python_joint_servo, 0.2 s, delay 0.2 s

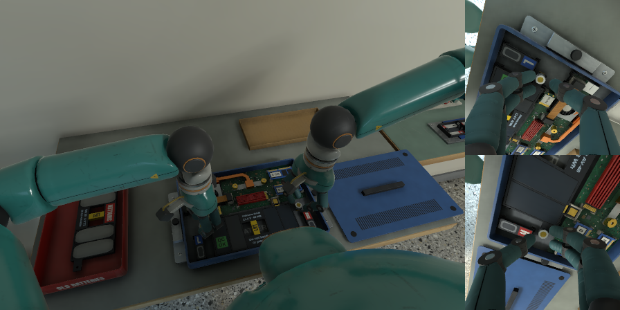R joints 96 56 -94 127 -94 69 -115, 328 -117 51, 0 1 -100, 89 45 1, 19, tips 0 -19 145, 12 18 146, -12 17 147. L joints 72 51 -65 126 -102 92 113, 333 117 50, 0 0 -100, 90 44 0, 19, tips 0 19 145, 12 -18 147, -12 -17 146. Torso joints 484. Base. Camera 49 127 592, 63 -17 -76, -24 -97 2
right.servo_j([1.676, 0.978, -1.637, 2.225, -1.642, 1.208, -2.015])
right.gripper.move(0.019)
right.move_thumb(0.000, -0.019, 0.145)
right.move_index(0.012, 0.018, 0.146)
right.move_middle(-0.012, 0.017, 0.147)
left.servo_j([1.252, 0.898, -1.142, 2.200, -1.773, 1.614, 1.980])
left.gripper.move(0.019)
left.move_thumb(0.000, 0.019, 0.145)
left.move_index(0.012, -0.018, 0.147)
left.move_middle(-0.012, -0.017, 0.146)
torso.move(0.484)
base.move(0.000, 0.000, 0.000)

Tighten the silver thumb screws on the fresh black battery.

right.servo_j([1.663, 0.970, -1.646, 2.221, -1.660, 1.201, -2.167])
right.gripper.move(0.020)
right.move_thumb(0.000, -0.020, 0.146)
right.move_index(0.012, 0.017, 0.146)
left.servo_j([1.230, 0.890, -1.140, 2.199, -1.795, 1.618, 2.135])
left.move_thumb(0.000, 0.018, 0.145)
left.move_index(0.012, -0.017, 0.147)
